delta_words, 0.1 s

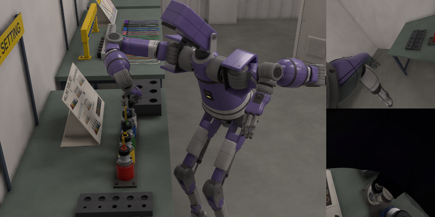R -188 1061 1887, -34 92 18, 78 17 60, 44, tips 14 18 124, 24 76 125, 7 77 125, -10 40 59. L 322 895 1392, 0 100 0, 55 0 83, 96, tips 15 12 123, 21 -106 124, 4 -106 125, -13 -107 122. Base. Camera 1217, -1 50 86, 100 1 0

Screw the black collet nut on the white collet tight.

R left 1 near 1 cw 24 close 15t502519496i499489499m500489497r500501498 L right 0 B500500500
